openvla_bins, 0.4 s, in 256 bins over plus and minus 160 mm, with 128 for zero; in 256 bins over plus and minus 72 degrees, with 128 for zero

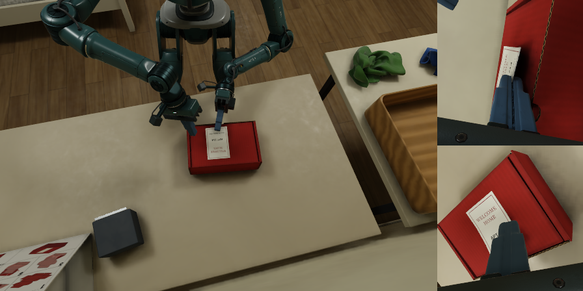R -83 -45 805, 29 62 73, -88 -13 45, 0. L -3 -62 893, -17 97 -16, 2 16 99, 0. Base. Camera 896, 1 -38 -92

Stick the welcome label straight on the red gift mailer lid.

184 162 135 128 128 127 0 128 128 128 128 128 128 0 128 128 128
